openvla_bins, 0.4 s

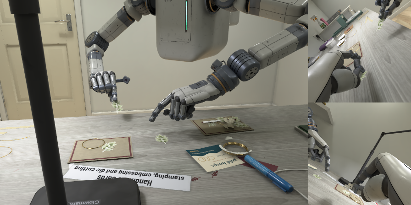R -119 -12 761, 31 71 -63, 14 -69 -71, 0, tips 15 39 124, 17 50 125, 7 44 65, -10 42 58, -21 41 53. L 57 60 661, -29 92 28, 95 23 23, 0, tips 33 -78 95, 29 -110 121, 6 -41 64, -10 -38 59, -22 -37 55. Camera 296, -2 -95 -32

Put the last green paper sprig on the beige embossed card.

122 138 77 164 123 139 0 128 128 128 128 128 128 128 128 128 128 128 128 128 128 128 145 135 96 128 149 134 0 128 128 128 128 128 128 128 128 128 128 128 128 128 128 128
